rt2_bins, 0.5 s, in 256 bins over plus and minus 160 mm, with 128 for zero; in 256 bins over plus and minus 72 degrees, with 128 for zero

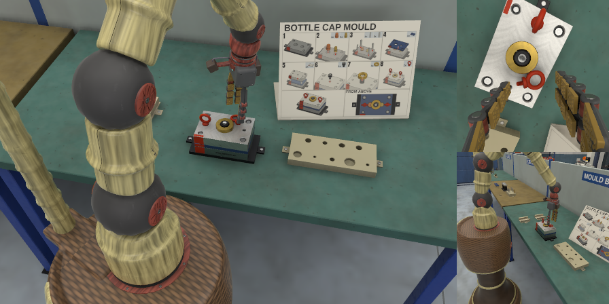R 523 117 996, 0 10 -99, 64 76 8, 66. Base. Camera -203 -402 1807, 53 40 -75, 59 -81 -2

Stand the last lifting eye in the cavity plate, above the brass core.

0 129 130 127 118 130 134 127 128 128 128
